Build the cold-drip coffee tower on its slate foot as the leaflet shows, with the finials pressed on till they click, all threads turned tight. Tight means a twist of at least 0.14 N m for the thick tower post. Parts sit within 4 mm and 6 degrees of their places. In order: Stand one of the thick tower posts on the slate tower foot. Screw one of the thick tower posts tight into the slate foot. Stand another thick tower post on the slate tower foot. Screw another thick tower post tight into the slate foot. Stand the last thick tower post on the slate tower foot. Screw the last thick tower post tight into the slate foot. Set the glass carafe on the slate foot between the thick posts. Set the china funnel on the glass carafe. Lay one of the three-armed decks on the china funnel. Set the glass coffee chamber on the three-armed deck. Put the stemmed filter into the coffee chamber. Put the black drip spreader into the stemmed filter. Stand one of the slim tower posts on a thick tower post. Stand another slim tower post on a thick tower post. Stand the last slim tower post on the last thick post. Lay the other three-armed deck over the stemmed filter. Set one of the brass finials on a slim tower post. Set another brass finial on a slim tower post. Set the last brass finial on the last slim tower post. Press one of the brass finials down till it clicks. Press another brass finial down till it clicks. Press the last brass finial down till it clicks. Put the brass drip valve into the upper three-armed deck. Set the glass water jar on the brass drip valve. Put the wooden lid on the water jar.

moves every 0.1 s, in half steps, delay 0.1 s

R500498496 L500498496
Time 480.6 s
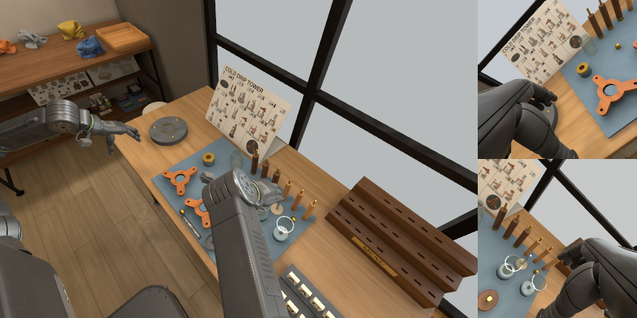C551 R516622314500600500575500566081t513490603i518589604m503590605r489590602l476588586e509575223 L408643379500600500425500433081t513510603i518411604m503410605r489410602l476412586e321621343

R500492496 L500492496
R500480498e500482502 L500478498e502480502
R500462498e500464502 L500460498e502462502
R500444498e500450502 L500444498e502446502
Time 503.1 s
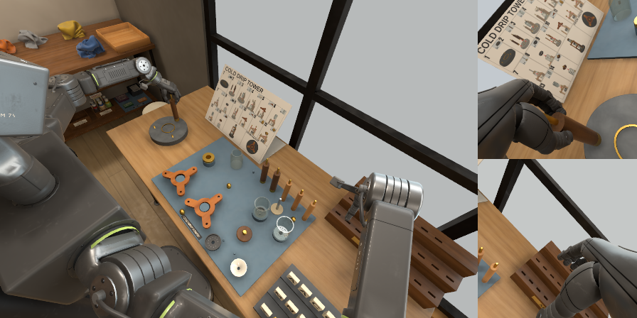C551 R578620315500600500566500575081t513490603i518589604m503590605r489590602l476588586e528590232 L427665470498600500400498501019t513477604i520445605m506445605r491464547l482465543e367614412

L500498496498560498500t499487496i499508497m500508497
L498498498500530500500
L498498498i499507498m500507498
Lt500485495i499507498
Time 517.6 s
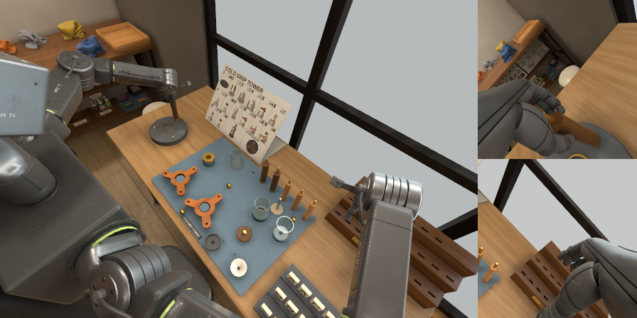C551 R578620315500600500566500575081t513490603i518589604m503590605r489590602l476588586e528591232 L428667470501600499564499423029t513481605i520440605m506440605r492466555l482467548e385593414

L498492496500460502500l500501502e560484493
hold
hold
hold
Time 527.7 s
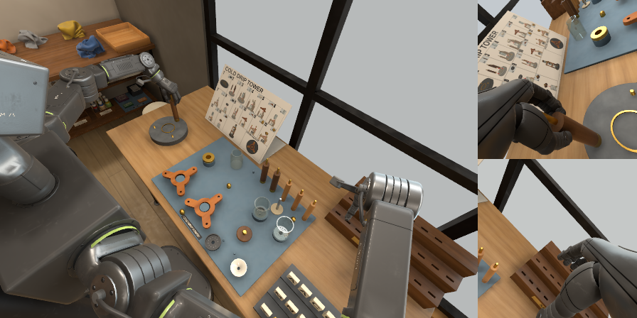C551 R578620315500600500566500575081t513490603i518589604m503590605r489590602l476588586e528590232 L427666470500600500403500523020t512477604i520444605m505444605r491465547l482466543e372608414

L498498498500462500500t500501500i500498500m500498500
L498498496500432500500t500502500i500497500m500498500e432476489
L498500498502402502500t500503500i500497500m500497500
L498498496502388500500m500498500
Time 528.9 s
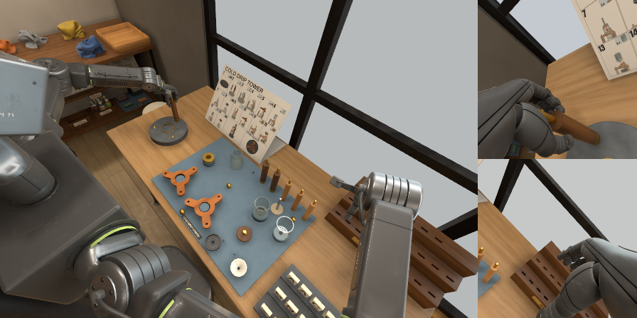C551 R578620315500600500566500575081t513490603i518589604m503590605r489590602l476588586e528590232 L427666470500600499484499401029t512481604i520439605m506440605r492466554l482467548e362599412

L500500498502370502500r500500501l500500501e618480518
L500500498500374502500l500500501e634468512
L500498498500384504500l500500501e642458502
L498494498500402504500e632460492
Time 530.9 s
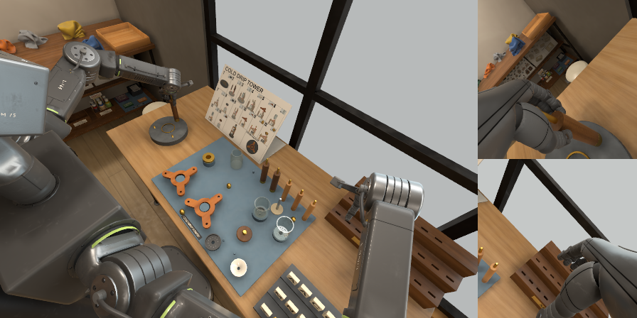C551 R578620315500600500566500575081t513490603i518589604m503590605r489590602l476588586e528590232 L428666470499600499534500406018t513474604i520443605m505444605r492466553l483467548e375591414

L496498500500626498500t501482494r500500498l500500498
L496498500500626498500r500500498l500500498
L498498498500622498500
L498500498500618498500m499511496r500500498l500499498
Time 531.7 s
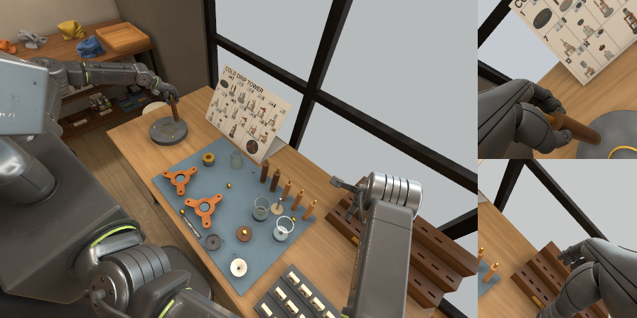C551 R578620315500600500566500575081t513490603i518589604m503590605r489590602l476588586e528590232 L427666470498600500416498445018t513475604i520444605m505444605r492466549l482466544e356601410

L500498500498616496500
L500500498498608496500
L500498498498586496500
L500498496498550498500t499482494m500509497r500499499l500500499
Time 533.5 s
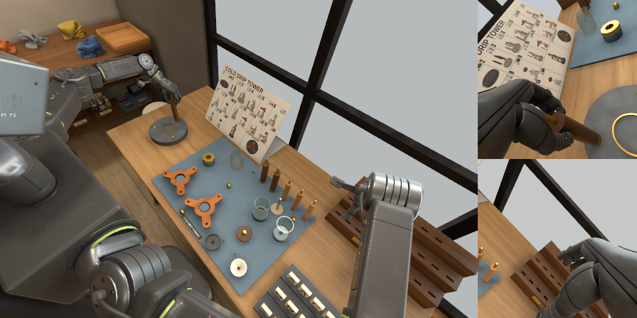C551 R578620315500600500566500575081t513490603i518589604m503590605r489590602l476588586e528590232 L427666470498600500400498494025t513479604i520441605m505442605r492465547l482465542e365607413

L498498496502388498500i500499500
L500496494502388498500t500502500r500501502l501501502
L502498492502392496500t500502500r500501505l500502504
L502498494502394496500l500501504
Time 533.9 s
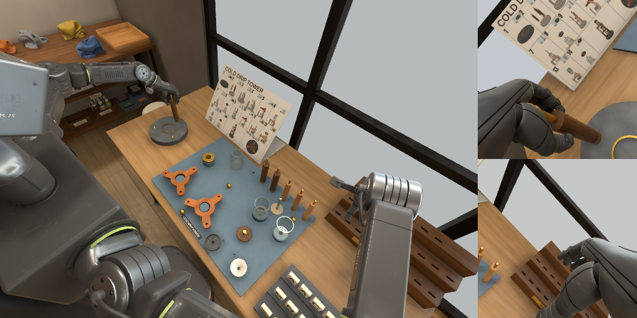C551 R578619315500600500566500575081t513490603i518589604m503590605r489590602l476588586e528590232 L427666470498600499420498440028t512480604i520440605m505440605r492466549l482466544e355600410

L502498498502392498500
L502496500502384498500r499500502
L500496502504376500500m501500500r499500503l501500503
L500496502504372500500r500500502l501501502
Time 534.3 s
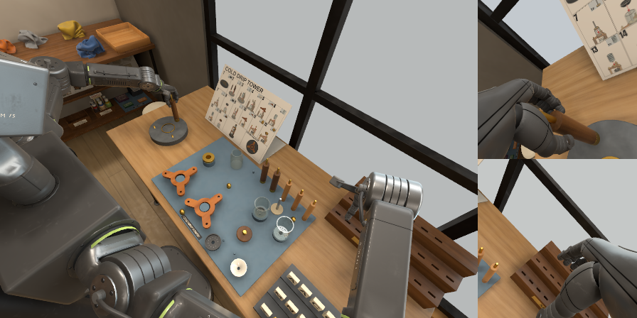C551 R578620315500600500566500575081t513490603i518589604m503590605r489590602l476588586e528590233 L427666470500600499485499401029t512481604i520440605m505440605r491466553l482467548e359598411

L500498500502370502500r500500502l501501502e596498521
L502500498500370502500l500500501e620484518
L500500498500372504500r500500501l500500501e636468510
L500498498502384504500e642458500
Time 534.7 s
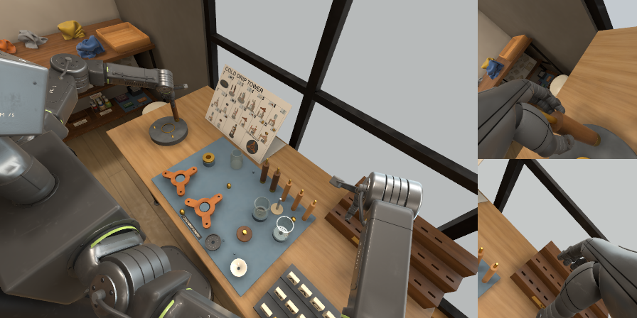C551 R578620315500600500566500575081t513490603i518589604m503590605r489590602l476588586e528590232 L428667470501600499550499414029t512481604i520440605m506440605r492466555l482467549e376596414

L498494498502402504500i500499500e630460490
L498492498502436502500
Le552488493
L498496498
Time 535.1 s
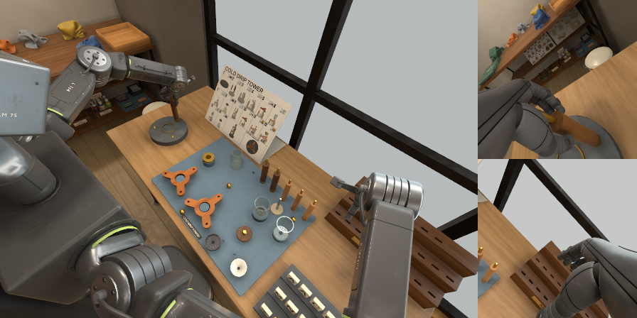C551 R578620315500600500566500575081t513490603i518589604m503590605r489590602l476588586e528590232 L428666470500600500583500444029t512481604i520440605m506440605r492466555l482467550e392591413

hold
hold
Lt500497500i500502500m500504500
L498500498500502500500t500495500i500504500m500505500
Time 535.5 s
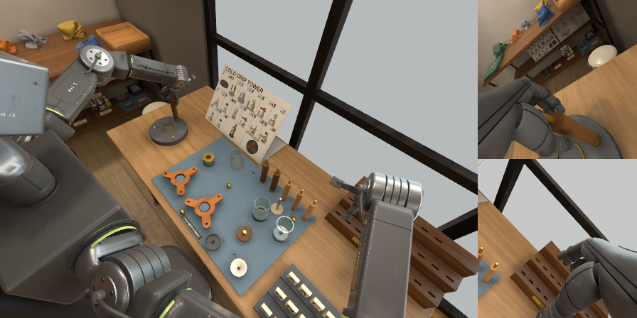C551 R578620315500600500566500575081t513490603i518589604m503590605r489590602l476588586e528590232 L428666470500600500583500444028t512481604i520440605m506441605r492466555l482467550e393590413

L498500498500506500500m500505500
L496498498500512500500t500496500i500504500m500500499
L498498498500528500500t500501500i500499500m500502499
L498498498500548500500t501493498i499503499m499505498
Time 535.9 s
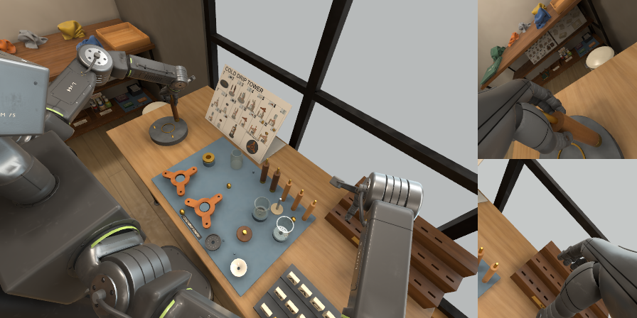C551 R578620315500600500566500575081t513490603i518589604m503590605r489590602l476588586e528590232 L428666470500600500579501439022t513477605i520443605m506443605r492466555l482467550e392589413

L498500498498578500500t501486496i499506499m499508498r500500497l500500498e430494505
L498500496498602500500l501500498e394518505
L498500496498618498500t500486496i499507499m500508498e366544500
L496500498500624498500t500485495i499508498m500509497r500500498l501500498e368554492
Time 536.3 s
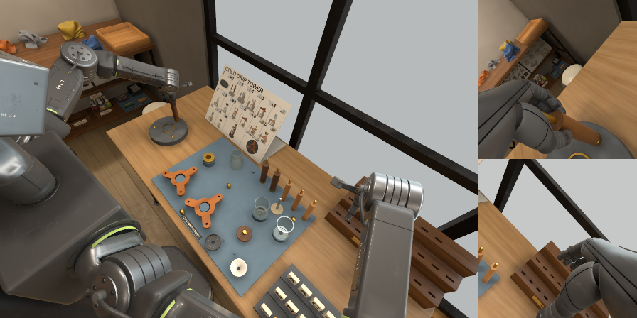C551 R578620315500600500566500575081t513490603i518589604m503590605r489590602l476588586e528590232 L428666469499600499535500406019t513475604i520442605m505443605r492466552l483467548e375591414

L496498500500626498500t500484495i499510497m500511496r500500498
L496500500500626498500t501483494r500500498l500500498
L498500498500620498500r500500498l500500498
L496500498500616498500r500500498
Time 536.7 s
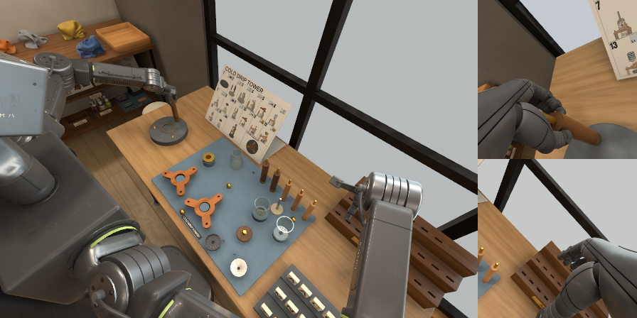C551 R578620315500600500566500575081t513490603i518589604m503590605r489590602l476588586e528590232 L428666470498600499462499408019t513475604i520444605m504444605r492466550l483467545e358597411

L496500498500610498500
L498500500500606498500
L498500500500606498500t501483494r500499498l500499499
L498500500498614498500
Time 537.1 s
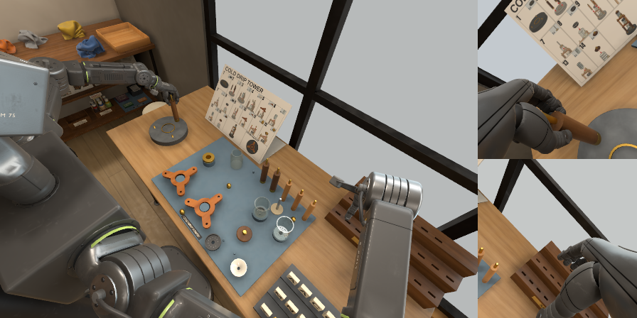C551 R578620315500600500566500575081t513490603i518589604m503590605r489590602l476588586e528590232 L427666470497600500413498450019t513475604i520444605m505444605r492466549l482467544e356600410

L500498500498618496500
L500500500496610496500
L500500498498590496500
L500498496498554498500t499483494r499499499l500499499
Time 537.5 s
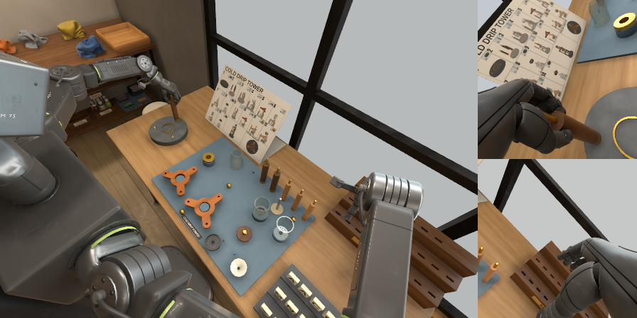C551 R578620315500600500566500575081t513490603i518589604m503590605r489590602l476588586e528590232 L427666470499600501401499513019t514475604i520444605m505445605r492465548l482466544e368607413

hold
L500498496498506500500t499485495i499508498m500509497
Lt498489497i499505499m501507498r500499500l500499500
hold
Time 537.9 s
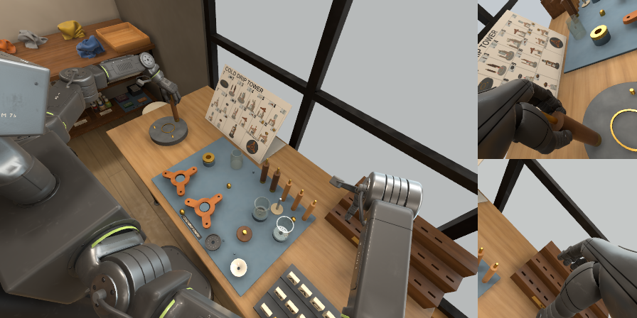C551 R578620315500600500566500575081t513490603i518589604m503590605r489590602l476588586e528591232 L427666470500600500403500524019t513476604i520444605m505444605r491464547l482465543e372608414

hold
Lm500507497
Lt500490497i499503499m500506498
L498500498500498500500t500496499i500501500m500502499
L498500498500494500500t500501500i500499500m500499500
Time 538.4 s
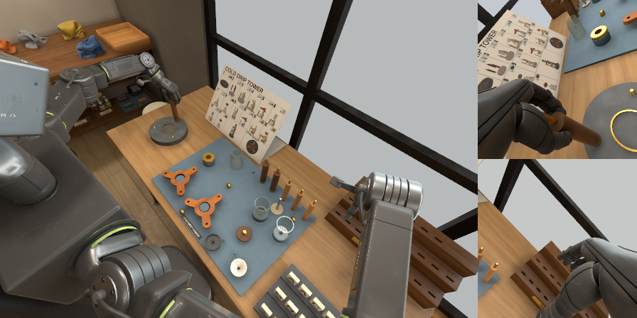C551 R578620315500600500566500575081t513490603i518589604m503590605r489590602l476588586e528590232 L427666470499600500403499523020t512476604i520444605m506444605r492464547l482465543e372608414

L498498498500480500500t500501500i500499500
L498498498500462500500t500501500i500498500m500498500
L498498498500432500500t500502500i500497500m500498500e430480487
L496500496502404500500t500503500i500497500m500497500
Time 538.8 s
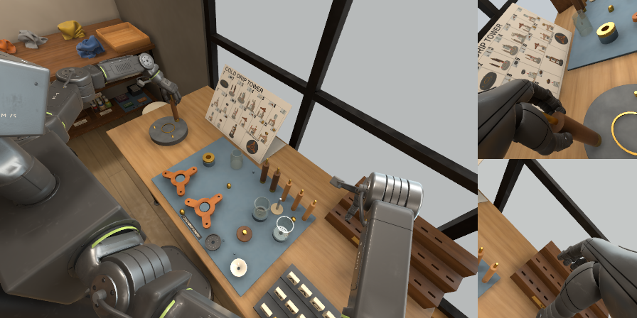C551 R578620315500600500566500575081t513490603i518589604m503590605r489590602l476588586e528591232 L427666470498600500400498502024t512479604i520442605m506442605r492464547l482465543e365607413

L498498494502388500500
Re502496504 L500498494502386498500i499500500r500502502l500502502e452454487
L502496494502390496500i500501500
L504498496502394496500r500502502e494476498
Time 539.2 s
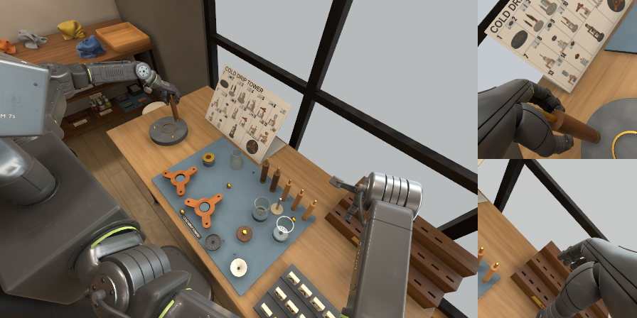C551 R578619315500600500566500575081t513490603i518589604m503590605r489590602l476588586e528590232 L427667470497600500416497446029t512481604i520440605m506440605r492465548l482466544e355600410

L502498498502392496500r500500502l501500501
L502498500504384498500t501500500l501500501
L500496500504376500500
L502496500504372500500r500500501l500500501e578498521
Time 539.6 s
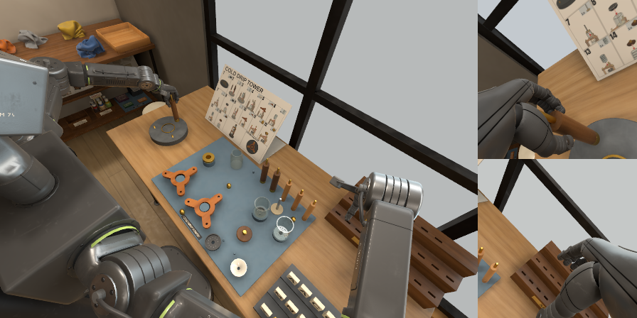C551 R578620315500600500566500575081t513490603i518589604m503590605r489590602l476588586e528590232 L427667469500600499467499406029t512481604i520440605m506440605r492466550l482466545e359599411

L500496500502370502500r500500502l500500501e598492521
L500498500502370502500l500500501e620480518
L500498498500370504500i500499500l500500501e636472510
L500498498500380504500r500500502l500500501e644464500
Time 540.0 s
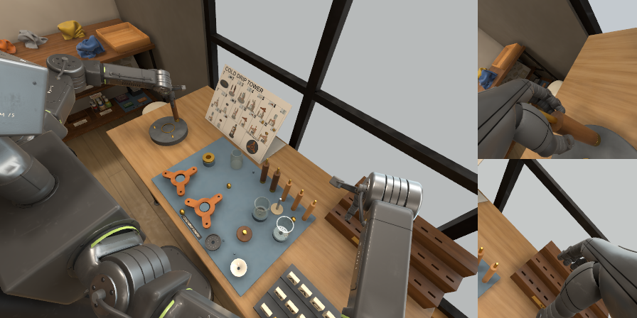C551 R578620315500600500566500575081t513490603i518589604m503590605r489590602l476588586e528590232 L428667470501600499542499409028t512481604i520441605m506440605r492466552l482466547e376596414

L500496498500398504500l500500501e640464490
L500492498502432502500l500500501
Lr500500502l500500501e554486491
Ll500500501
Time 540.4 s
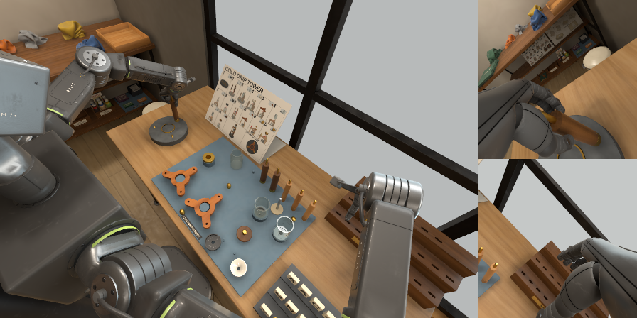C551 R578620315500600500566500575081t513490603i518589604m503590605r489590602l476588586e528590232 L428666470500600500583500445029t512481604i520440605m506440605r492466554l482466548e393591413

Ll500500501
L496500500
Lt500497500i500502500m500503500l501501501
Lt500495500i500505500m500505500l501501501
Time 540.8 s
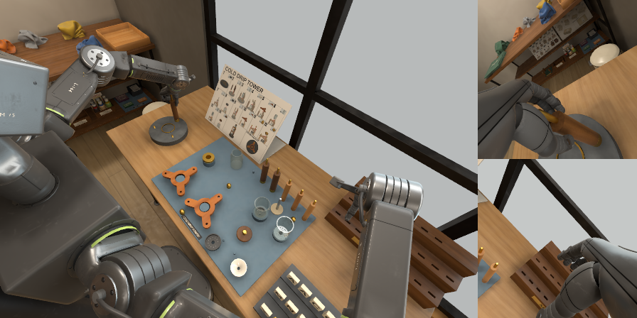C551 R578620315500600500566500575081t513490603i518589604m503590605r489590602l476588586e528590232 L428666470500600500585500447029t512481604i520440605m506440605r492466555l481467549e394590413

L498498498500502500500m500505500
L498498498500506500500t500496500i500505500m500504500
L498498498500514500500t500496499i499502500m499503499
L498500498500530500500t501488496i499505498m499506497r500500498l500499498
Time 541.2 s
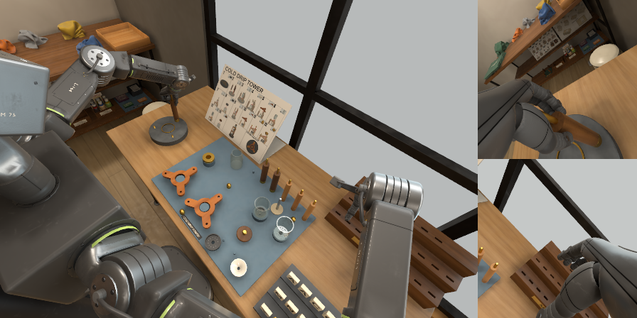C551 R578620315500600500566500575081t513490603i518589604m503590605r489590602l476588586e528590232 L428666470500600500583500445021t513477605i520443606m506443606r492466555l482467550e393590413

L498500498500550500500t502481493i499509497m499510495l501500498
L498500496498580500500m500509496r500500497l501500498e428490505
L496500496498606500500t501481494i499510498m500510497l500500498e390512506
L498500496498622498500i498510497r500500498l500500498e364538500
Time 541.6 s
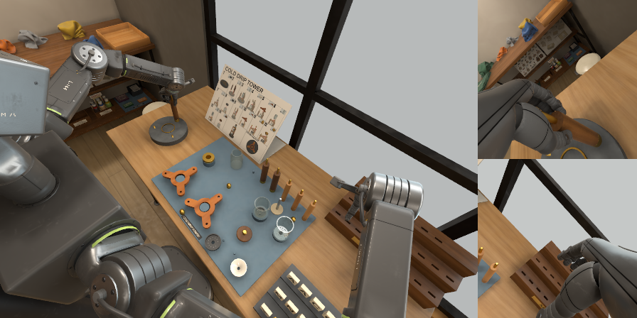C551 R578620315500600500566500575081t513490603i518589604m503590605r489590602l476588586e528590232 L428667470499600500560500420018t514475604i520444605m505444605r492466553l483467548e382589414

L496498498500628498500t500482494m500510496r500500498l500500498e364550492
L496498500500630498500t500483494m500511496r500500498l500500498
L496498500500630498500
L496500498500624498500t500484494m500510496r500500498l500499498
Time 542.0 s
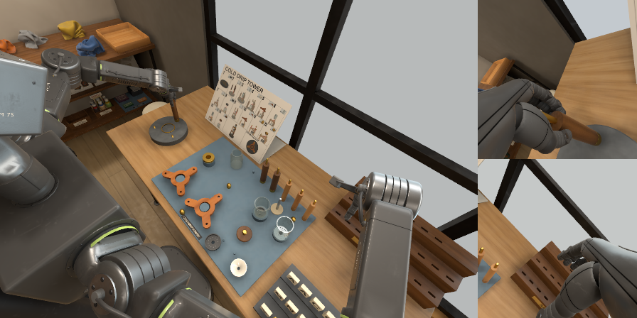C551 R578619315500600500566500575081t513490603i518589604m503590605r489590602l476588586e528590232 L428667470499600499487499401018t513475604i520444605m505444605r492466551l482467545e361595412

L496500498500614498500
L496498500500608498500
L498498500500604498500t501483494r500499498l500499499
Re502498504 L498498502500606498500e512552504
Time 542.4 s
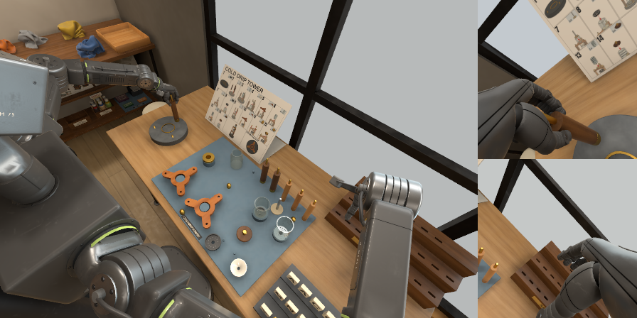C551 R578620315500600500566500575081t513490603i518589604m503590605r489590602l476588586e528590232 L427667470497600500422498438018t512475604i520444605m505444605r492466549l482466543e356598410

L498498500498614496500
L498498500498620496500
L500498498498618496500t500482494r499499499
L500498498498602496500
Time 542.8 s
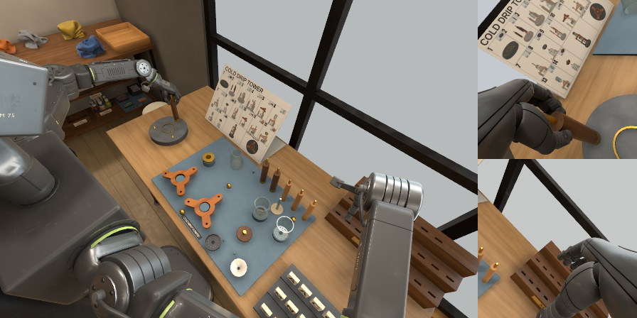C551 R578620315500600500566500575081t513490603i518589604m503590605r489590602l476588586e528590232 L427667470498600501400498494018t513475604i520444605m505444605r492465547l482465543e365607413

L500498498498568496500
L500498496498534498500
hold
hold
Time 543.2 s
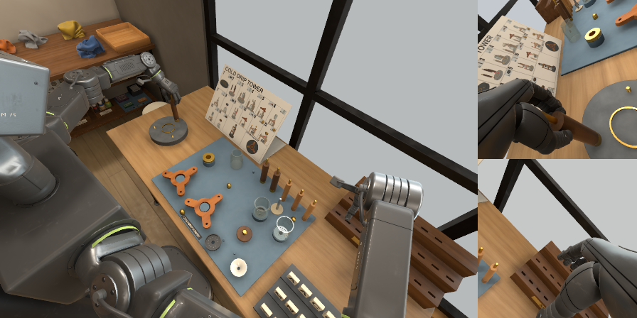C551 R578620315500600500566500575081t513490603i518589604m503590605r489590602l476588586e528590232 L427667470500600500405500532018t513475604i520444605m505445605r491464547l482465543e376610414

hold
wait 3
L500496496
Lt499481494m500509497
hold
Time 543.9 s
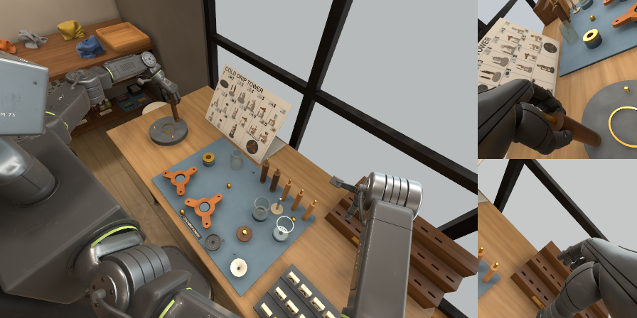C551 R578620315500600500566500575081t513490603i518589604m503590605r489590602l476588586e528590232 L427667470499600500405499532019t513476604i520445605m505445605r491464547l482465543e376610414

hold
L500496496500496500500t500490497i500504499m500505498e500492502
L500498496500490500500t501500500i500499500m500500499
L500498496500476500500t501501500m500499500
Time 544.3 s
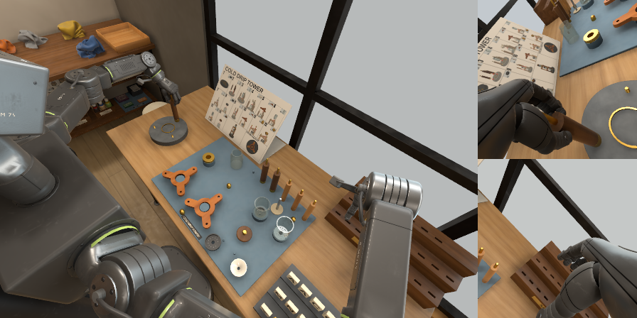C551 R578620315500600500566500575081t513490603i518589604m503590605r489590602l476588586e528591232 L427667470499600500404499530020t512477604i520444605m505444605r491464547l482465543e375609414

L500498496500456500500t501501500i500498500m500498500
L498498498500424500500t501501499i500497500m500498500
L496498498502396500500t501501500i500497500m500497500
L496498496502384498500i500499500e418458481
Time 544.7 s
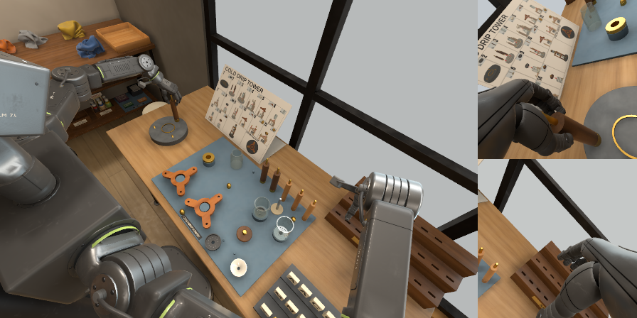C551 R578620315500600500566500575081t513490603i518589604m503590605r489590602l476588586e528591232 L427667470497600500400497491025t513479604i520441605m505442605r491464547l482465543e363606412

L498496494502384496500t500502500r500500501l500500501
L502498492502390496500r500500503l500500502
L504498494502394496500e488484496
L502498496502392498500
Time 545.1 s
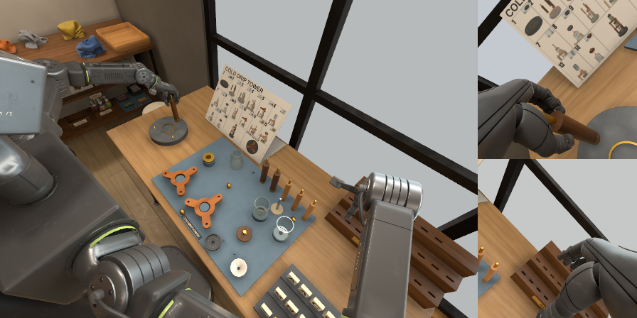C551 R578620315500600500566500575081t513490603i518589604m503590605r489590602l476588586e528590232 L427667469498600499428498430028t513481604i520441605m505440605r491464549l481465544e355599410

Re502502504 L500496500504382498500r500501501l500500501e524512508
L500496502504372500500
L500496502504366500500i500499500e578502521
L500498500502364502500e602494523
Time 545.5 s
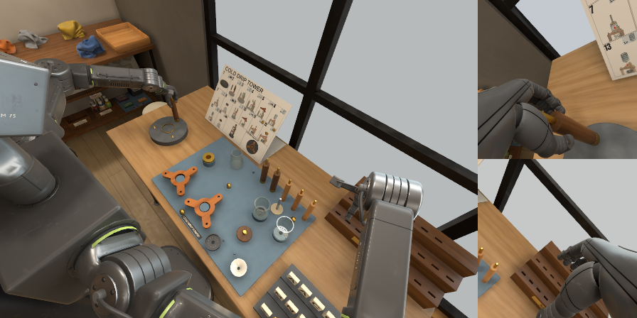C551 R578619315500600500566500575081t513490603i518589604m503590605r489590602l476588586e528591232 L428667469500600499494499400028t513481604i520441605m505440605r491465550l481465545e361600412

L500498500502364502500l501501500e624476518
L500500498500366504500e646456510
L498498498502376504500e656448500
L498492500502392504500r500500501l500500501e646452486
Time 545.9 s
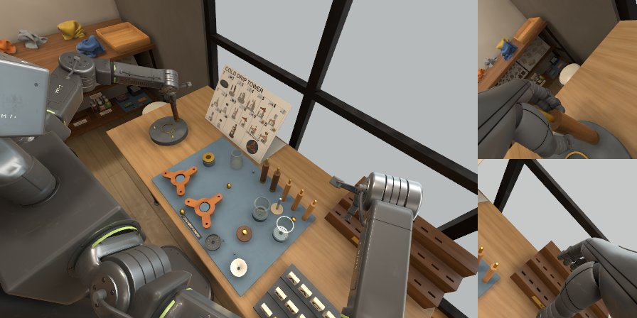C551 R578620315500600500566500575081t513490603i518589604m503590605r489590602l476588586e528591232 L428668469500600499572499431028t513481604i520440605m505440605r491465550l482466545e383594414

L498490500502428502500i500501500e604470485
L500488500502464502500l500500501
Lr500500502l501501502
Li500500501
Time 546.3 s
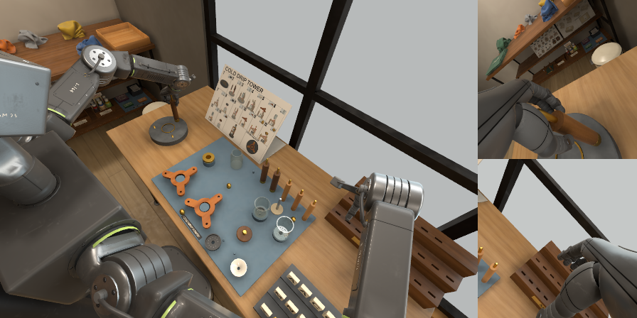C551 R578620315500600500566500575081t513490603i518589604m503590605r489590602l476588586e528591232 L428666470500600500586500450028t513481604i520440605m505440605r491465552l482466547e396590413

Li500500501l500500501
Li499500500l500500501
Li500500499r500500501l500500501
L498500500
L496500500l500500501
Lr500501501
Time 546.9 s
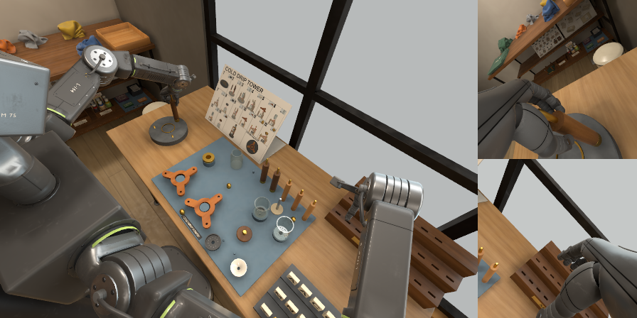C551 R578620315500600500566500575081t513490603i518589604m503590605r489590602l476588586e528591232 L428666470499600500586501450028t513481604i520440605m505440605r491465554l482467549e396590413

hold
Ll501500501
Lr500500501
hold
Lt500496500i500503500m500505500
L498500498500502500500
L498500498500504500500i500504500
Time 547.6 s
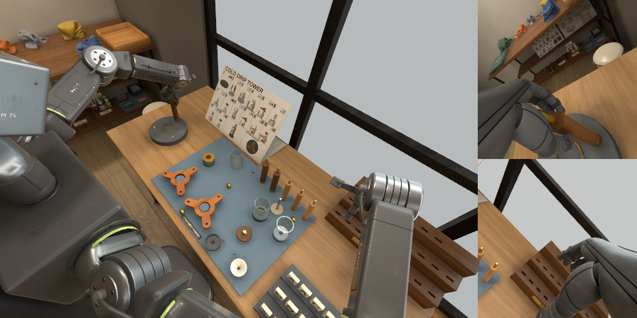C551 R578620315500600500566500575081t513490603i518589604m503590605r489590602l476588586e528591232 L428666470499600500586501450025t513479604i520442605m505442605r491466555l482467550e396590413

L498500498500508500500t500497500i500499500m500499500
L498500498500520500500t500497499i500501500m500503499
L498500498500538500500t501489497i499505499m500507498r500500498l500500498
L496500498498566500500t501483494i499510497m500511496e442488507
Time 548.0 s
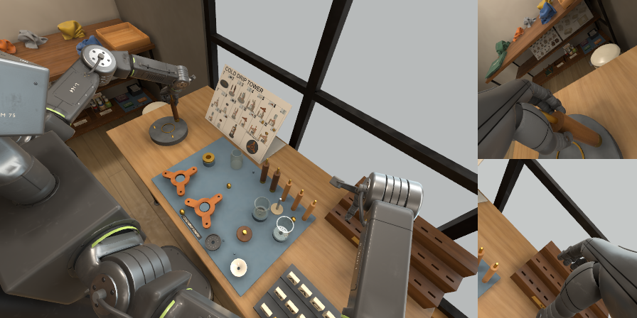C551 R578620315500600500566500575081t513490603i518589604m503590605r489590602l476588586e528591232 L428666470499600500582501443022t513477604i520442605m505443605r491466555l482467550e393589413

L496500498498594498500t501483494r500500497e402504509
L498500498498616498500t500485496i499508498m500508497l501500498e368528506
L498500498500628498500t500484495m500509496r500500498e354552498
L498498498500632498500r500500498l501500498e364556488
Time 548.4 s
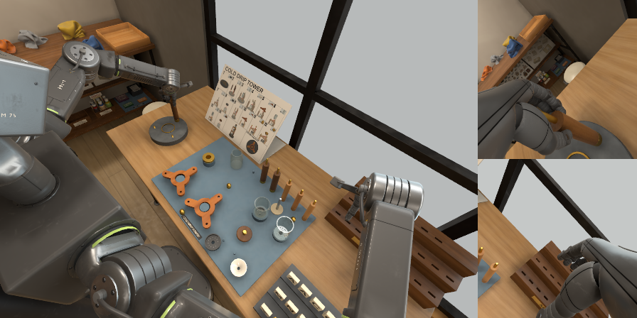C551 R578620315500600500566500575081t513490603i518589604m503590605r489590602l476588586e528590232 L428667470499600499539500408019t513475604i520443605m505444605r492466552l482467547e373592414

L496498500500632498500i499509498m500510496r500500498l500500498
L498498500500628498500r500500498
L498500498500622498500
L498500498500614498500r500499498l500500498
